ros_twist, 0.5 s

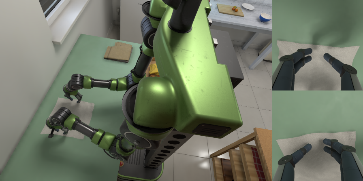R 538 -129 189, -2 0 -100, -100 3 2, 30, tips 0 -25 145, 12 23 147, -12 23 147. L 543 102 189, -1 0 -100, 100 0 -1, 30, tips 0 25 146, 12 -23 146, -12 -23 147. Base. Camera 127 419 1190, 0 -58 -82, -99 -13 9

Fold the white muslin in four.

right_twist: {linear: {x: -0.001, y: -0.004, z: -0.049}, angular: {x: 0.00, y: 0.00, z: 0.00}}
right_gripper: {position: 0.031}
right_thumb: {thumb_x: 0.000, thumb_y: 0.000, thumb_z: 0.000}
right_index: {index_x: 0.000, index_y: 0.000, index_z: 0.000}
right_middle: {middle_x: 0.000, middle_y: 0.000, middle_z: 0.000}
left_twist: {linear: {x: -0.001, y: -0.004, z: -0.050}, angular: {x: 0.00, y: 0.00, z: 0.00}}
left_gripper: {position: 0.030}
left_thumb: {thumb_x: 0.000, thumb_y: 0.000, thumb_z: 0.000}
left_index: {index_x: 0.000, index_y: 0.000, index_z: 0.000}
left_middle: {middle_x: 0.000, middle_y: 0.000, middle_z: 0.000}
cmd_vel: {linear: {x: 0.000, y: 0.000}, angular: {z: 0.000}}
